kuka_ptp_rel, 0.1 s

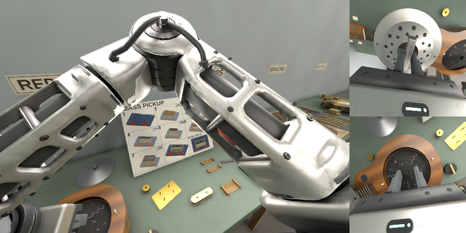R joints 123 -12 -108 104 -82 78 -47, 340 75 125, 40 -18 -90, -39 -92 1, 33. L joints 125 70 -113 114 -76 94 36, 377 316 171, 0 0 -100, -12 -99 0, 17. Torso joints 397. Base. Camera 117 -49 441, 75 -48 -45, -54 -84 0

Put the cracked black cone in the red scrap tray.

R: PTP_REL {A1 -0.06, A2 -0.67, A3 -0.21, A4 -0.76, A5 -0.04, A6 0.31, A7 -0.06}
L: PTP_REL {A1 -0.02, A2 0.03, A3 -0.01, A4 -0.04, A5 -0.02, A6 -0.01, A7 -0.07}
L: GRIP(0.4)
